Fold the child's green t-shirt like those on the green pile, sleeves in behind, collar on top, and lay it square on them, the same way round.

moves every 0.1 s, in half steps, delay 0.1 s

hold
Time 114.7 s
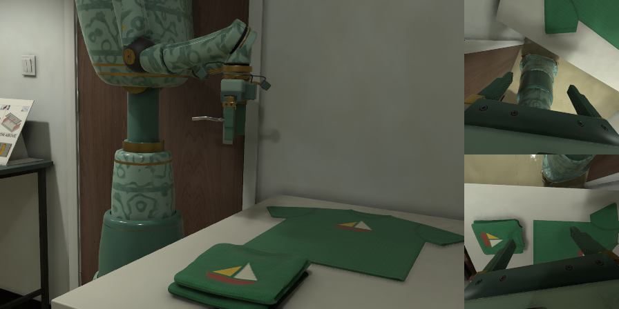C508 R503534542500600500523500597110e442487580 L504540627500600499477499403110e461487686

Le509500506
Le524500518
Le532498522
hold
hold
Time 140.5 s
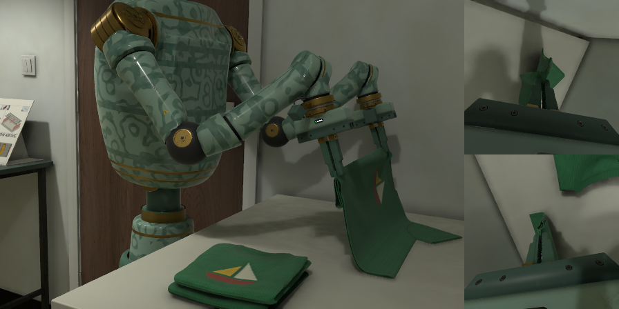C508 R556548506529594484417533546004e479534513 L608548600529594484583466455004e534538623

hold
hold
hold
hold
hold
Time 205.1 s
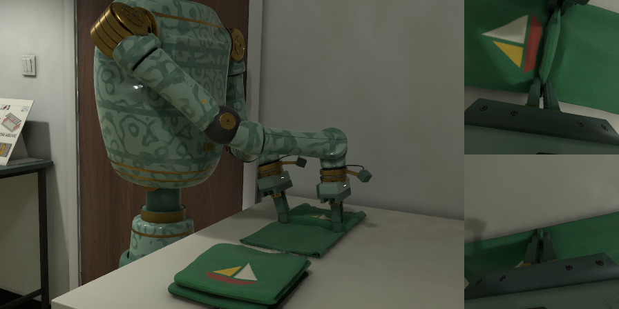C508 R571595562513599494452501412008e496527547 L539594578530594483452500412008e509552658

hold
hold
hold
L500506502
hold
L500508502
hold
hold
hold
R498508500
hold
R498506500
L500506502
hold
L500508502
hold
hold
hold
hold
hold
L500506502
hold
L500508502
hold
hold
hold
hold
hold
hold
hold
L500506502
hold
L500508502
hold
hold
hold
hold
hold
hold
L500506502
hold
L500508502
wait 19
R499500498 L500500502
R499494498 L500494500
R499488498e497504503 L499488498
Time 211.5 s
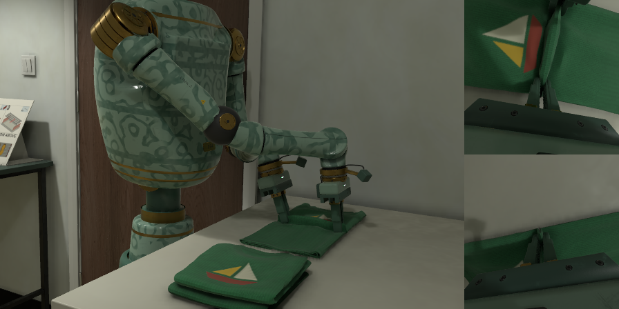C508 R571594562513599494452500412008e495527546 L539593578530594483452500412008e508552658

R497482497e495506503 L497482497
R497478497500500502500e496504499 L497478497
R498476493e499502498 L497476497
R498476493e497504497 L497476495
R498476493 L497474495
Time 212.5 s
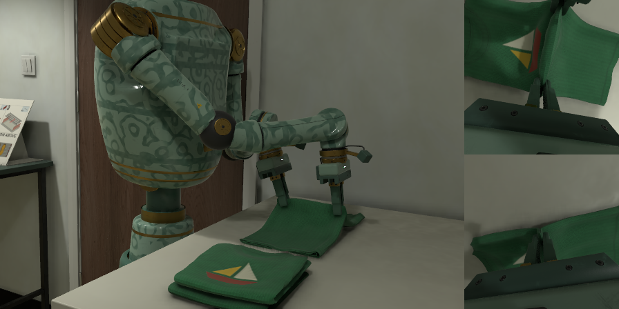C508 R569581558513599492451500413008e493530542 L538580575531594483452500412008e503553650

R494476490 L492476490
R494476490 L492478490e493500480
R494478490498500500500 L494478490500500498500
R494480490499500498500e495506497 L494478490499500498500
R494482492e494508501 L494482490
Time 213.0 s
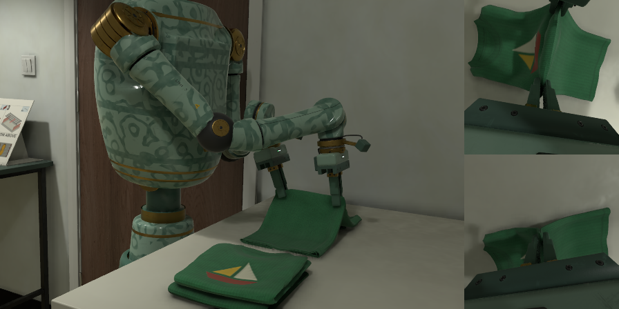C508 R568575556514599492451500413008e492531539 L536573573532593482452500412008e500553645

R495486495 L494486490
R498488493 L496488493
R497492495 L499492496
hold
L498498500500500498500
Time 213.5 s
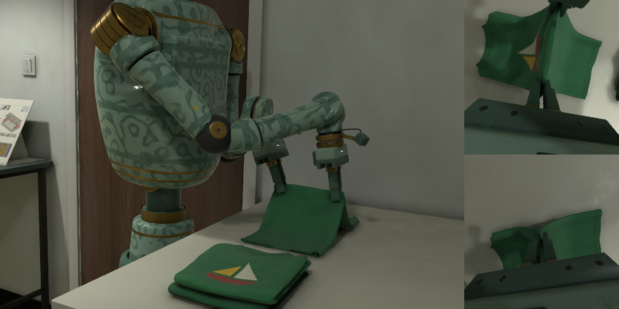C508 R567572554514599492451500413008e491531538 L535571571532593482452500412008e498553642

R500500500 L498500501
L500500502
R500498500
hold
hold
R500498500
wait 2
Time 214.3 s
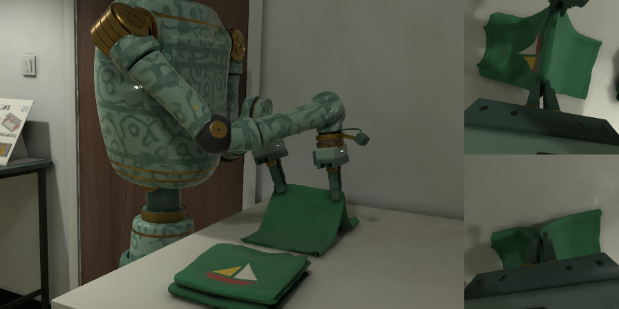C508 R567572554514599492451500413008e491531538 L535571571533593482452500412008e498553642

hold
R500496500 L498496500
R500486500e498488501 L498488500e502488500
R498474500e495474503 L500476500e503474503
R498464500e495462505 L500464500e501464502
R498458501498500500500e497456503 L500456500e496460499
R500448502e500452502 L500448500e491458494
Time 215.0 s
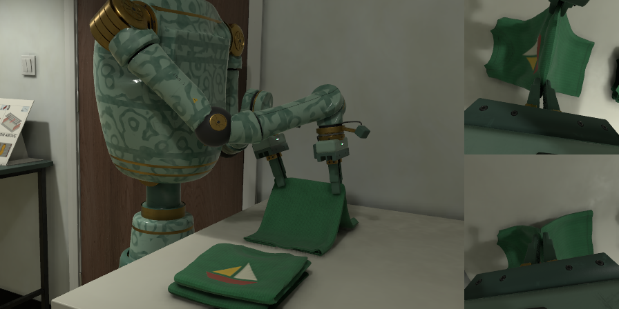C508 R567565554515599491451500413008e491523538 L535564571533593482452500412008e498546642

R500450500e500454502 L498450501e493458496
R500456500e497456503 L500458502e498460501
R500458500e497458505 L500460500e500460502
R500462500e497458505 L500462500e501460502
R500464502e497458503 L498462500e500460502
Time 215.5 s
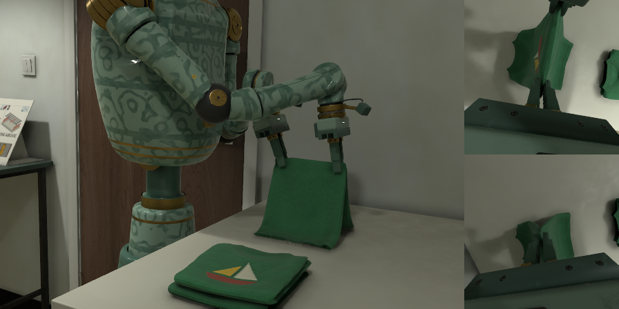C508 R567553554515598491451499413008e491510539 L535552571533593482452500412008e497535641

R500462502e497458503 L500462500e499460504
R500460500e497458503 L500462500e500460502
R498460500e497460503 L500460500e500460502
R498460500e497458503 L498458500e500460502
R500462500e497458503 L498460500e500458502
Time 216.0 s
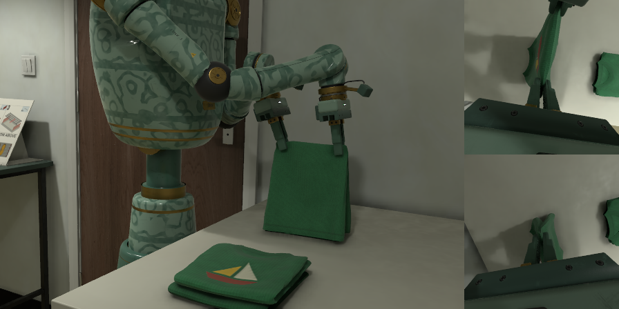C508 R567542554515598491451499413008e490499540 L535541571533593482452500412008e497523641

R500460500e497458503 L500462502e500460502
R500460500e497460503 L500462502e500460502
R500462500e498460501 L500462500e500460502
R498462500e498460501 L500460500e500460502
R498466500e497460503 L498464500e503460505
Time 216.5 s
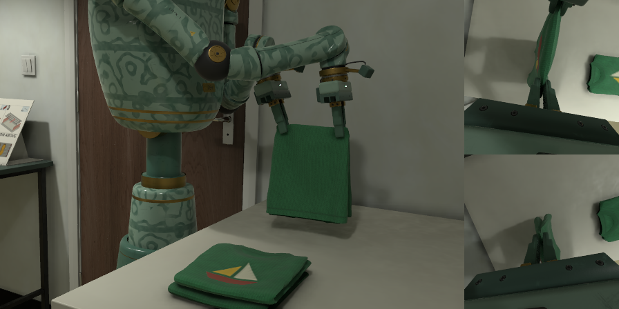C508 R567531554515598491451499413008e490487541 L535530571533593482452500412008e497512642

R500476500e497464505 L498476500e508462510
R500488502e497480503 L500488502e506478508
hold
L500498500
hold
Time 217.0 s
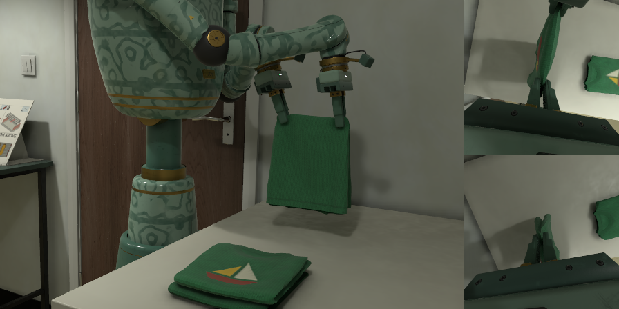C508 R567527554515599491451499413008e489482542 L535526571533593482452500412008e498507643

hold
hold
R500498500
hold
hold
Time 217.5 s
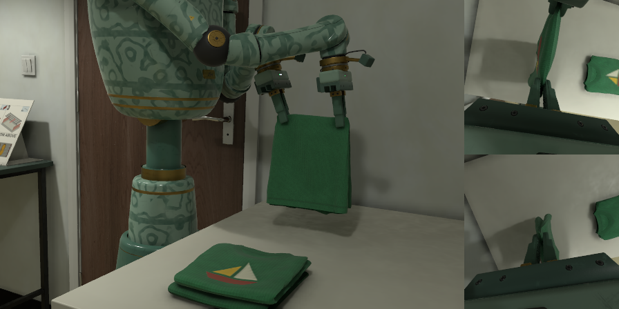C508 R567527554515598491451499413008e489482542 L535526571533593482452500412008e498507643

hold
hold
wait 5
B500498500
B500492502
B499483504
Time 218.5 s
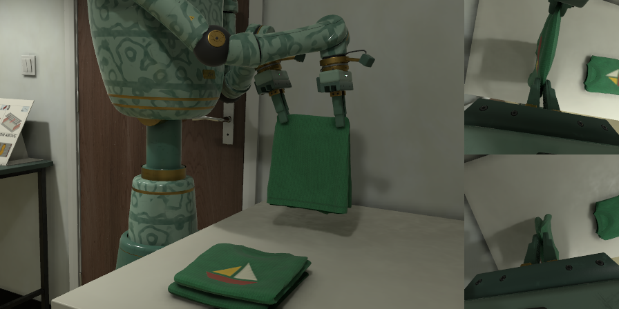C508 R567527554515598491451499413008e489482541 L535526571533593482452500412008e498507642

B499473506
B499466507
B498460508
R500498500502500500500 B498455509
R498498500 B499452510
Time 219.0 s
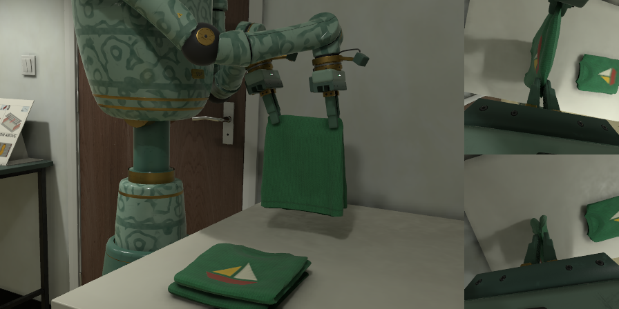C508 R559527542515599491454499411008e480482525 L527526557533593483454500411008e486507626

B499451511
B498451511
B498454510
B498458509
B499464508
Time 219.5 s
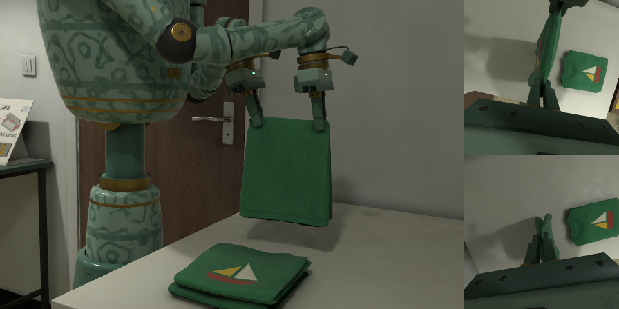C508 R547527522515599493457500410008e470482503 L515526537534593485458500409008e472507605

B499471506
B499478504
B499487503
hold
hold
